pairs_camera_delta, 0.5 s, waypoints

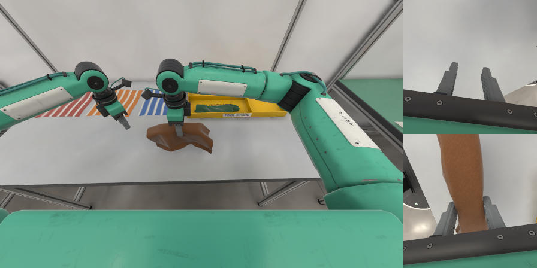R -81 -23 521, -1 61 79, -1 -79 61, 43. L -328 -45 571, 0 61 80, 72 55 -42, 39. Base. Head 0 52. Camera 1356, 0 -61 -79

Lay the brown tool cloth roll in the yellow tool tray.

R: position x=+0 y=-2 z=-1 rotation rx=-0.1 ry=-0.1 rz=+0.1 grip=-9 | L: position x=+0 y=+0 z=+1 | base forward=+16 left=+2 turn_left=+0.0 | head pan=+0.1 tilt=+0.0
